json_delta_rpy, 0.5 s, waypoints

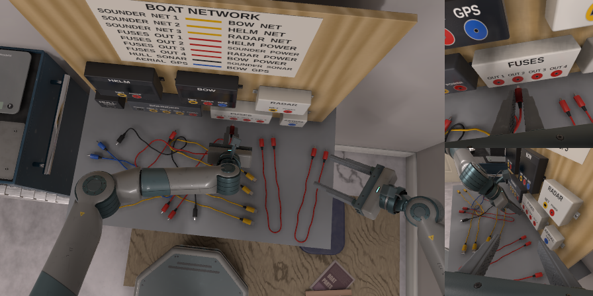R 574 -384 263, 36 72 -59, 89 -45 0, 78. L 705 -111 96, 71 1 -71, 0 -100 -1, 15. Base. Camera 394 -110 1271, 21 2 -98, 11 -99 0

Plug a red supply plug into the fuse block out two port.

{"right": {"position": {"x": 0.0, "y": 0.6, "z": 0.3}}, "left": {"position": {"x": 5.8, "y": -0.9, "z": -4.4}, "rotation": {"roll": -0.4, "pitch": -0.1, "yaw": -0.1}, "grip": 0.00}, "base": {"forward": -0.2, "left": 0.0, "turn_left": 0.0}}
